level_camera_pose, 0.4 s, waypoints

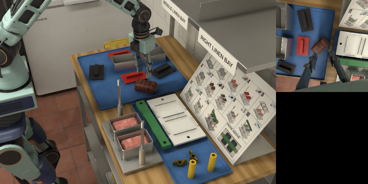R 26 841 1164, 7 100 5, 70 -1 -72, 42. Base. Camera 970, 0 64 77, 100 0 0
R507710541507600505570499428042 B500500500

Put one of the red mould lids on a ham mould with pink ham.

R495723570510599504538500407032
